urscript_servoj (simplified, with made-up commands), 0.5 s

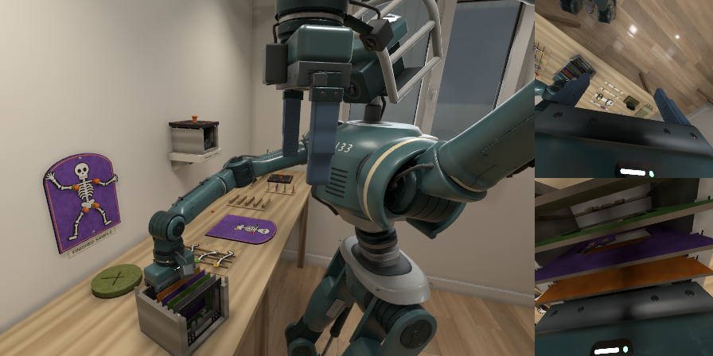R joints 76 -4 -93 53 79 -80 99, 517 57 47, 0 0 -100, 64 77 0, 34. L joints 13 136 16 107 143 -100 23, 292 337 474, 0 0 -100, 0 100 0, 110. Torso joints 433. Base. Camera 370 621 537, -13 -95 -29, -99 13 3
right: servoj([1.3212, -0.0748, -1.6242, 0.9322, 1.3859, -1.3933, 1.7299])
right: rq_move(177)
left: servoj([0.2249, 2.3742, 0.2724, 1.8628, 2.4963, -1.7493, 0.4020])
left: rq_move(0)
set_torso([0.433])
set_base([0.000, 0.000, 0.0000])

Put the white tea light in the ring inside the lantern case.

right: servoj([1.3040, -0.0817, -1.6284, 0.9126, 1.3765, -1.3788, 1.7210])
right: rq_move(255)
